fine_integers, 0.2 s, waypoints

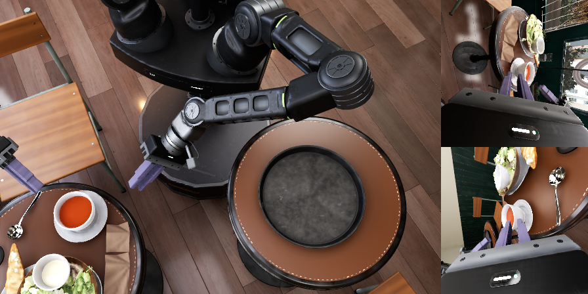R 585 -243 109, 31 78 -55, 15 -61 -78, 16. L 498 9 117, 66 -47 -59, 23 -63 74, 16. Camera 742 314 1124, -37 -12 -92, -31 95 0
58532,-24298,10937,-21813,43,-4365,1590,49761,935,11706,22174,6412,7236,1557

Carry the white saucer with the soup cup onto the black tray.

59956,-25876,8216,-20889,37,-4662,1590,51519,-2136,8601,20918,6934,7895,1557
